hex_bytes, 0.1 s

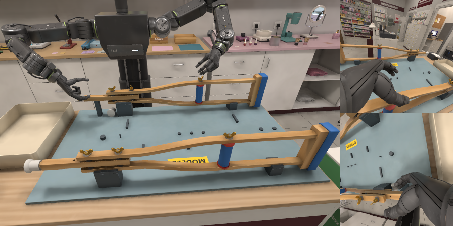R -374 369 758, 83 24 51, -1 91 -42, 60, tips 12 3 105, 20 75 106, 6 75 105, -8 34 55, -18 33 50. L 130 309 828, -76 65 -5, -8 -2 100, 61, tips 13 -2 104, 20 -76 106, 5 -76 105, -9 -34 55, -18 -32 50. Base. Camera 551, -1 55 83, 100 1 0

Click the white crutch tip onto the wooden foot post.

83280D8287F47997284288008008008008008008008008008008008008008008008008008008008008003DD800800800800800800800800800800800800800800800800800800
